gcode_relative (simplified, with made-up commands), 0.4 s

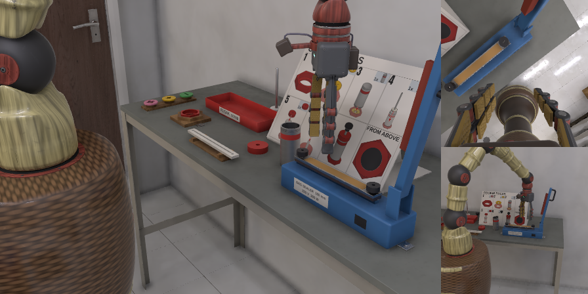R 504 -300 1033, -1 0 -100, -53 -85 1, 73. Base. Camera -62 -942 1385, 43 81 -40, 87 -49 -3

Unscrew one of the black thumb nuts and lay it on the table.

G91 G1 X40.4 Y15.2 Z-16.2 A0.2 B-0.2 C-7.9 S37.6
